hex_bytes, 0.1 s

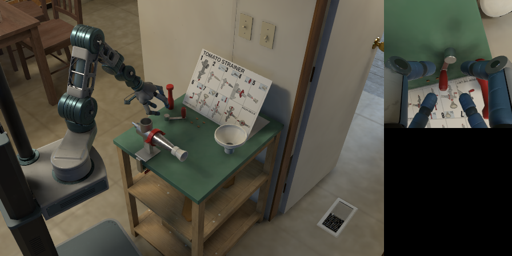R -148 1150 1483, 54 82 19, 33 -41 85, 61, tips 0 -40 157, 40 0 157, 0 40 157, -40 0 157. Base. Camera 2031, 0 66 75, 100 0 0

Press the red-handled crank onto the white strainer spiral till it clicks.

8068087FF8008008009EF800800800800800800800800800800800800800800800
